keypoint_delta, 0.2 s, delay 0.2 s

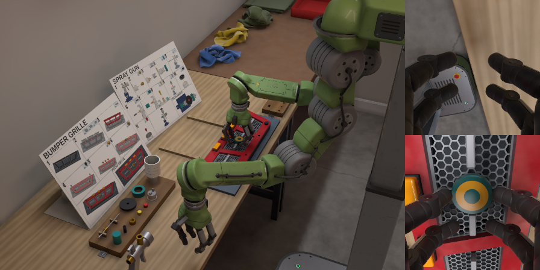R 134 1149 1578, 0 100 0, 91 0 -42, 38, tips 18 -27 147, 18 27 147, -18 21 145, -18 -22 145. L -24 1092 1002, 0 100 0, -76 0 65, 29, tips 18 23 146, 18 -23 146, -18 -23 146, -18 23 146. Base. Camera 1209, 0 58 81, 100 0 0

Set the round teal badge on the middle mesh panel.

R500501501494499502505499497t500496500i500504500m500504500r500496500 L500500500496500503503500497t500500500i500499500m500499500r500501500 B500500500
